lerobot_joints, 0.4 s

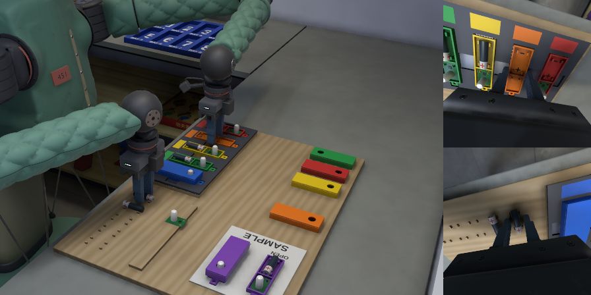R joints 97 73 -92 134 -86 92 -112, 540 -331 847, -1 0 -100, 12 99 0, 28. L joints 102 28 -97 118 98 -84 82, 608 -38 860, 0 0 -100, 12 99 0, 35. Torso joints 470. Camera 1012 -1268 1579, -26 83 -50, 95 32 4
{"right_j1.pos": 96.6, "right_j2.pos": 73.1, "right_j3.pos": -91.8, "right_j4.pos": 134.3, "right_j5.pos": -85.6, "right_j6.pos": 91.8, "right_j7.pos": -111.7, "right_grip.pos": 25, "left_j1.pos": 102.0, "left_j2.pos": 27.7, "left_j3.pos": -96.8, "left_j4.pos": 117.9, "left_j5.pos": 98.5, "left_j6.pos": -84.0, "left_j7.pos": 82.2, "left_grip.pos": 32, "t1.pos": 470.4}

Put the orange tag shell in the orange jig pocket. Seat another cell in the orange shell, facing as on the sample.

{"right_j1.pos": 96.6, "right_j2.pos": 73.2, "right_j3.pos": -91.8, "right_j4.pos": 134.3, "right_j5.pos": -85.8, "right_j6.pos": 91.5, "right_j7.pos": -111.8, "right_grip.pos": 7, "left_j1.pos": 101.7, "left_j2.pos": 27.6, "left_j3.pos": -97.1, "left_j4.pos": 117.7, "left_j5.pos": 98.1, "left_j6.pos": -83.8, "left_j7.pos": 81.6, "left_grip.pos": 46, "t1.pos": 469.6}
